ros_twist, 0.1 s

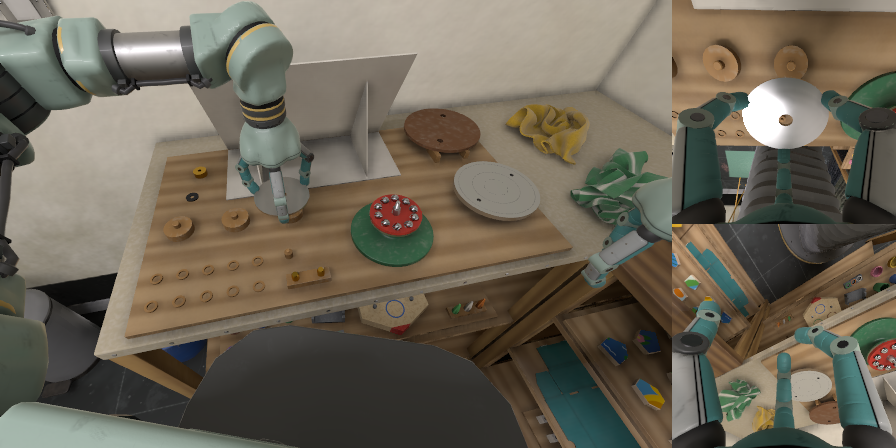R 325 -296 1048, 0 0 -100, 66 75 0, 70, tips 0 -83 146, 20 11 147, -20 11 147. L 467 164 982, 0 1 -100, 77 -64 -1, 91, tips 0 54 147, 44 -25 147, -48 -27 147. Base. Head 8 50. Camera 102 10 1357, 63 9 -77, 14 -99 0

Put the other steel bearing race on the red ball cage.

right_twist: {linear: {x: 0.000, y: 0.000, z: 0.000}, angular: {x: 0.00, y: 0.00, z: 0.00}}
right_gripper: {position: 0.070}
right_thumb: {thumb_x: 0.000, thumb_y: 0.000, thumb_z: 0.000}
right_index: {index_x: 0.000, index_y: 0.000, index_z: 0.000}
right_middle: {middle_x: 0.000, middle_y: 0.000, middle_z: 0.000}
left_twist: {linear: {x: 0.041, y: -0.271, z: 0.012}, angular: {x: 0.00, y: 0.00, z: 0.00}}
left_gripper: {position: 0.076}
left_thumb: {thumb_x: 0.000, thumb_y: 0.000, thumb_z: 0.000}
left_index: {index_x: 0.000, index_y: 0.000, index_z: 0.000}
left_middle: {middle_x: 0.000, middle_y: 0.000, middle_z: 0.000}
cmd_vel: {linear: {x: 0.000, y: 0.000}, angular: {z: 0.00}}
head: {pan: 0.00, tilt: 0.00}
